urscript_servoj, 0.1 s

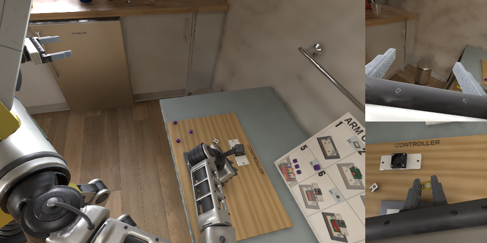R joints 74 67 -90 116 -144 70 82, 508 -334 73, 63 -24 -74, -35 -94 1, 19. L joints -20 22 65 142 -102 64 -19, 339 413 254, 99 -8 -14, -9 -100 -3, 110. Torso joints 343. Base. Camera 112 -441 726, 49 43 -76, 71 -71 5
servoj([1.2988, 1.1677, -1.5628, 2.0206, -2.5155, 1.2190, 1.4257]) # right
rq_move(210) # right
servoj([-0.3532, 0.3906, 1.1306, 2.4856, -1.7854, 1.1215, -0.3231]) # left
rq_move(0) # left
set_torso([0.343])
set_base([0.000, 0.000, 0.0000])

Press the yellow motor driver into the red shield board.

servoj([1.2972, 1.2310, -1.5630, 2.0652, -2.4886, 1.1000, 1.2889]) # right
rq_move(255) # right
set_base([0.000, 0.000, -0.0003])
